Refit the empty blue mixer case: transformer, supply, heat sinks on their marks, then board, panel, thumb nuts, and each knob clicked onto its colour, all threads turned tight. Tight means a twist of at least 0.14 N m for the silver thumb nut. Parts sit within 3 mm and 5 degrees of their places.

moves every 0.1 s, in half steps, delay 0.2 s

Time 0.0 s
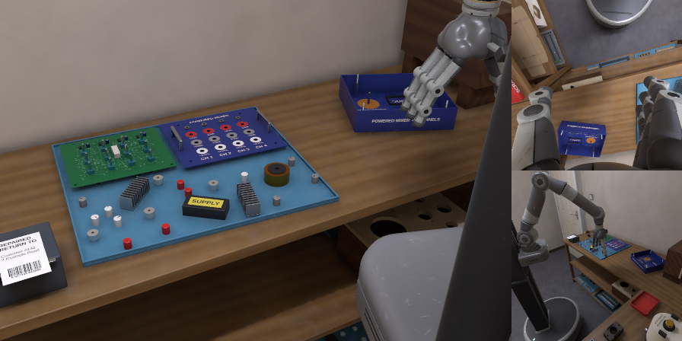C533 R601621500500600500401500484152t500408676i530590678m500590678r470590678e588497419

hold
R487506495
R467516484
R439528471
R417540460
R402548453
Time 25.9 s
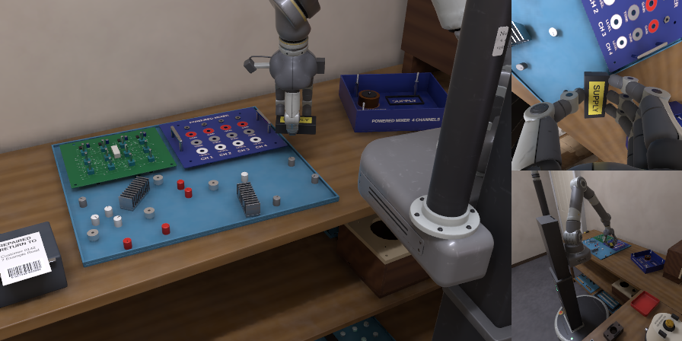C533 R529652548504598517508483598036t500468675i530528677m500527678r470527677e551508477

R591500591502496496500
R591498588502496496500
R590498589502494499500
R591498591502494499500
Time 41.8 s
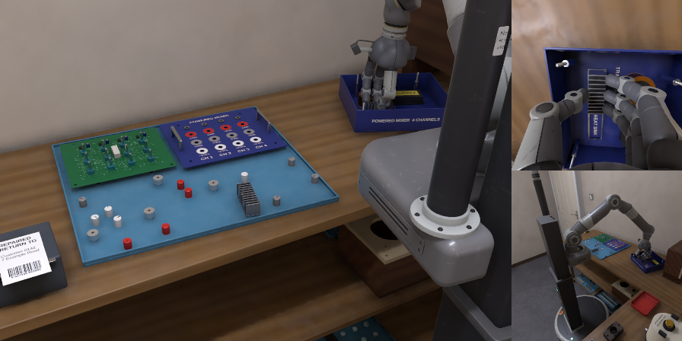C533 R588671603491599494496506600023t500476675i530523677m500522678r470522678e586538531

R505500504
R507500503501500502500
R507502500503500501500
R502502496507500495500
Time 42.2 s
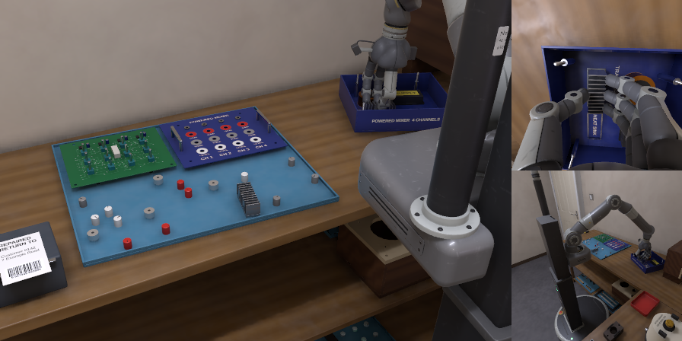C533 R588671603491599494496506600023t500476675i530523677m500522678r470522678e587539532

R498504494510500490500
R497508495509500489500
R496508498505500489500
R499504498503500493500
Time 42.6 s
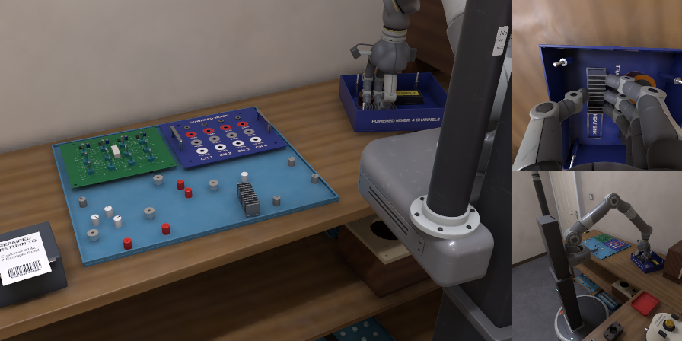C533 R588672603495600500496500600023t500476675i530522677m500522678r470522678e585537530

hold
hold
R499504498t500524490i500487495m500486495r500486495
R499506498499502498500t500508498i500495499m500495499r500495499
R501504497t500499500i500501500m500501500r500501500
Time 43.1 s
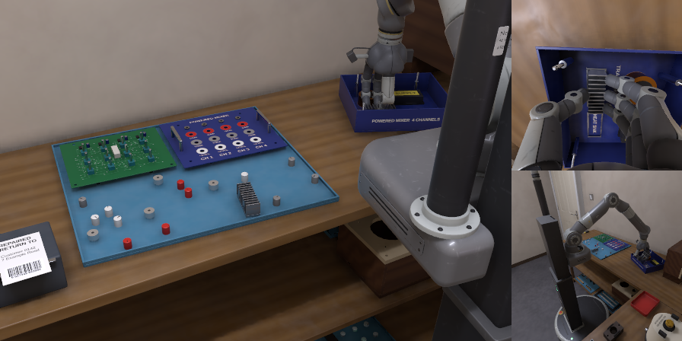C533 R588672602499600502496498600023t500476675i530522677m500522678r470522678e582536529

Rt500498500i500502500m500502500r500502500
R501502497t500498499i500504500m500503500r500503500
R501498497m500503500r500502500
R502490499t500498500r500502500
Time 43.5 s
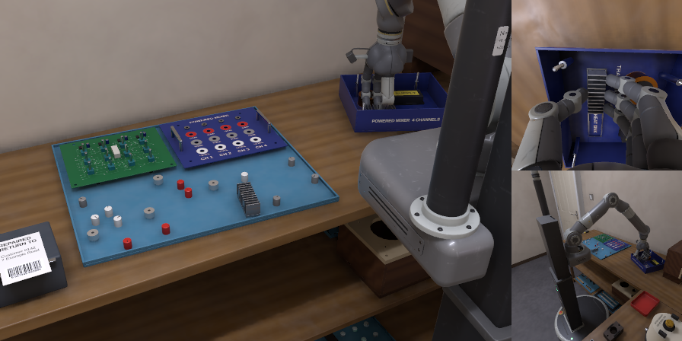C533 R588673602500600502496498600028t500473676i530524678m500524678r470524678e581536529

R500482500t500499500
R498466497
R492450491500502500500t500497500i500503500m500503500r500503500
R476434473500510500500
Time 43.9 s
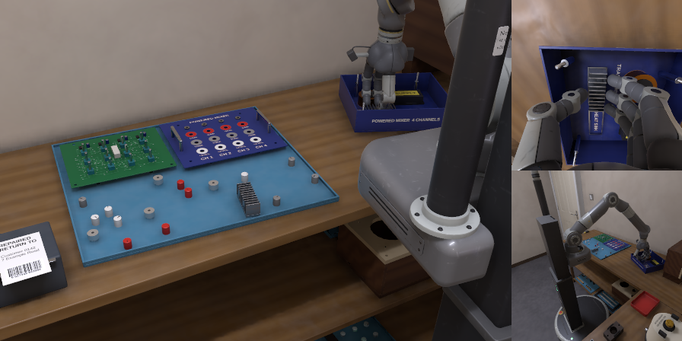C533 R588671602500600501497499600032t500472675i530527678m500527678r470527678e581535528

R457430452500520500500t500497501e465444442
R435452430500528500500
R421478413499534498500
R417494407499536498500
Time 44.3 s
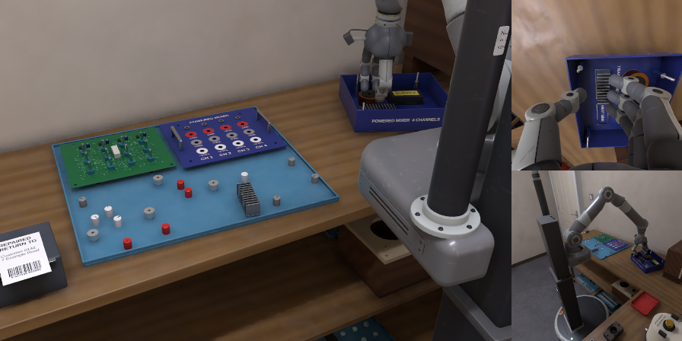C533 R583657596500600502505498600037t500469675i530529678m500529678r470530678e577525519

R416500405500536500500
R416500405498536501500
R416500405498536501500
R417500404499536498500
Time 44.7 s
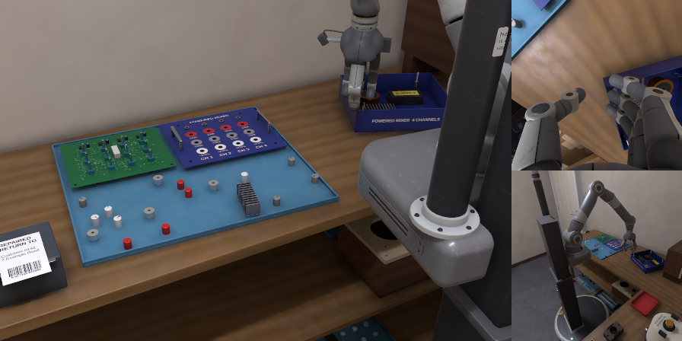C533 R565655576501600503531497595038t500468676i530529678m500530678r470530678e566516504

R416500405499536498500
R417500407500536500500
R417502407500536500500
R417500407500536500500
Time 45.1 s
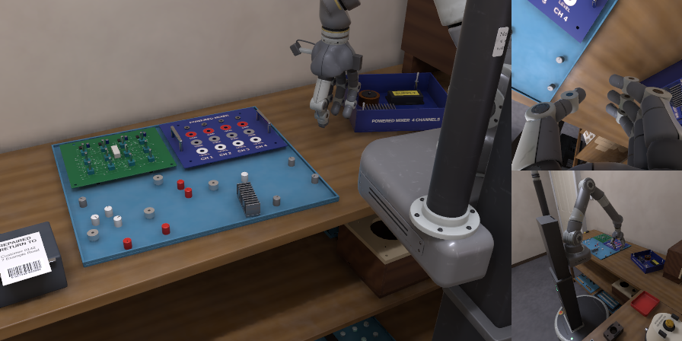C533 R546655555501600503556497583039t500468676i530529678m500530678r470530678e557511489

R417500407499536498500
R419500405499538498500
R417500407500538500500
R416500405500536500500
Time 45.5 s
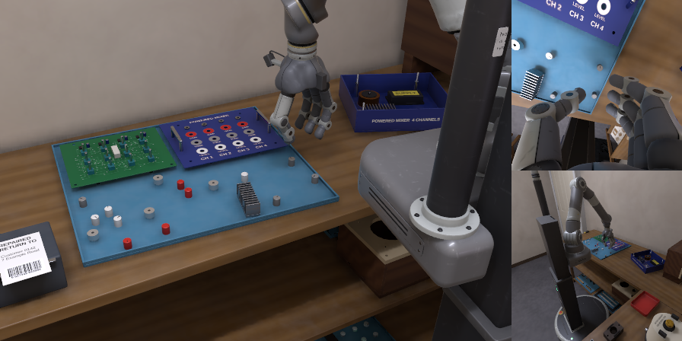C533 R528655534503600502577496564039t500468676i530529678m500530678r470530678e549509474

R418502408500534500500
R429514420500530500500
R443528435498526501500
R467536462498516501500e464524479
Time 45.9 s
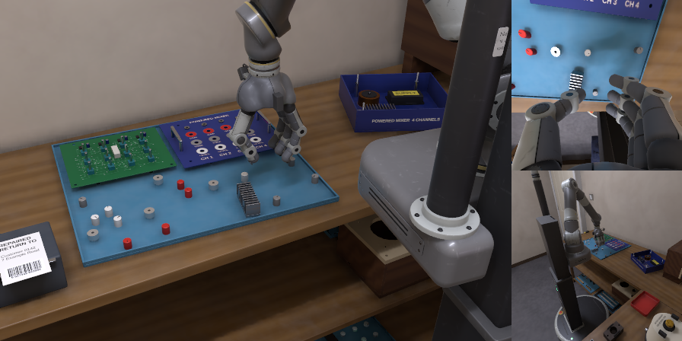C533 R509655513504600502592496540039t500468676i530529678m500530678r470530678e542510459

R487534487
R499520498
hold
hold
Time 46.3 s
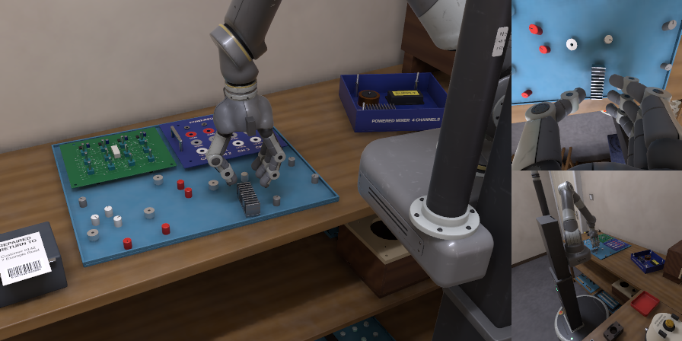C533 R501662503504600501596495528039t500468676i530529678m500530678r470530678e534515453

hold
hold
R504522502500504500500
R508544504t500501500i500501501r500499500
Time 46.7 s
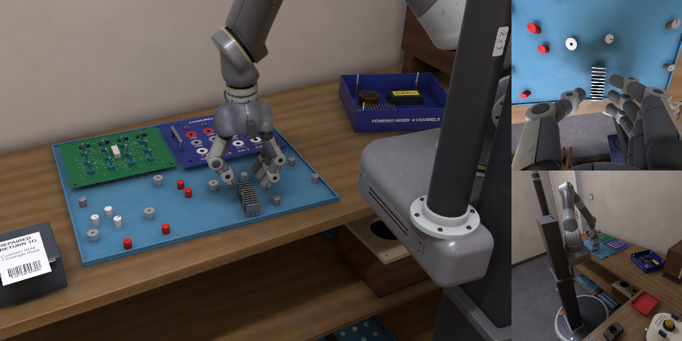C533 R501663503504600501596496528039t500468676i530529678m500530678r470530678e534515454

R506548505502502499500t500504499i500499500m500498500r500497499
R504538502t500502500i500498500r500498500
R502522499t500505499m500498500r500497500
Rt500499500r500501500
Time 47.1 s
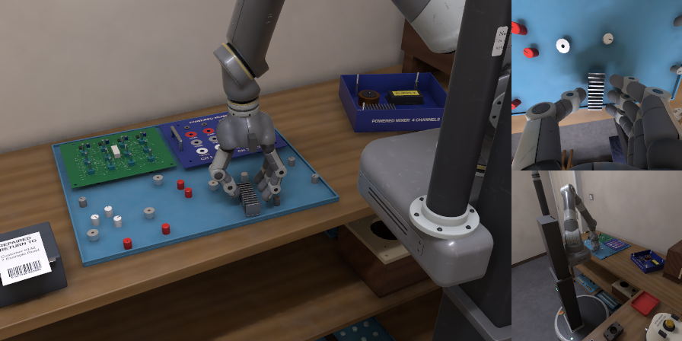C533 R502671504505600502597495526036t500470676i530530678m500529678r470528678e529519456

R500500500t500499500r500501500
Rt500504500i500496500m500496500r500495500
Rm500495500r500495500
Ri500496500r500495500
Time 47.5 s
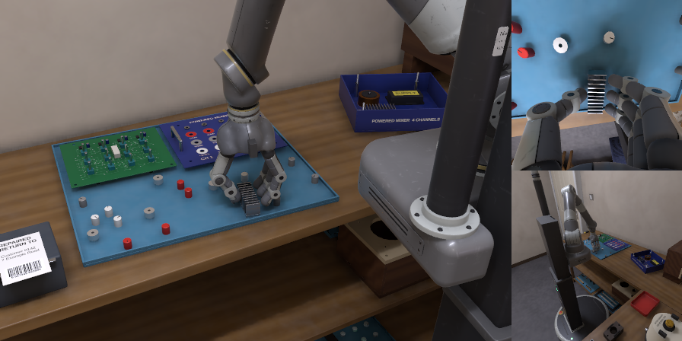C533 R502673504504600502597495526034t500470676i530528678m500528678r470528678e528521457

Rt500499500i500496500m500495500r500495500
Ri500495500m500501500r500499500
Rt500512496i500495498m500495498r500494498
Rt500526490i500491497m500489496r500489496
Rt500535484i500486494m500483494r500483493
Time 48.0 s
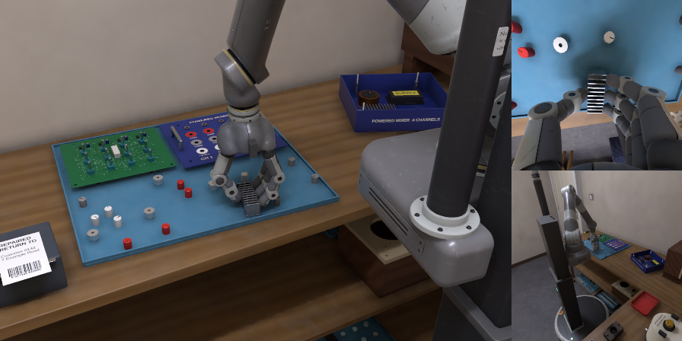C533 R502673504504600502597495526028t500472676i530523678m500523678r470523679e528521457

Rt500532485i500484494
Rt500532485i500483494m500482494r500482493
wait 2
R503476501
R506450505
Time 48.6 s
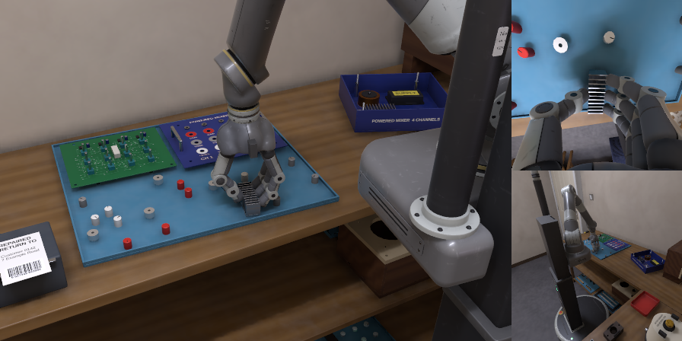C533 R502673504504600502597495526024t500476675i530523678m500523678r470522678e528521457

R522428519498494501500
R539420536497486499500
R563438556497478499500
R581464573497472499500
